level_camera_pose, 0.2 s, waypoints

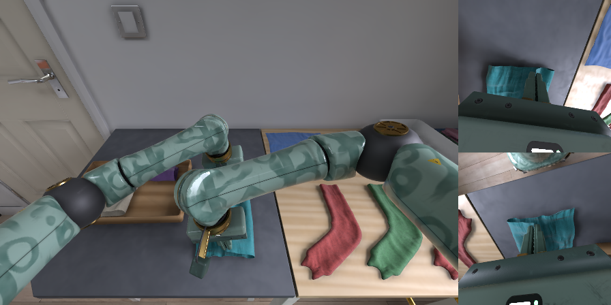R -7 452 179, 17 99 2, -99 17 -2, 2. L 6 451 390, 23 95 19, 97 -23 -2, 2. Base. Head 0 42. Camera 499, 0 67 74, 100 0 0
R498613295517599502401517498002 L501613347523595519597477498002 B500500500 E500500

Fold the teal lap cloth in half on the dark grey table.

R493612295518598502402518498000 L497612347523595519597477498000
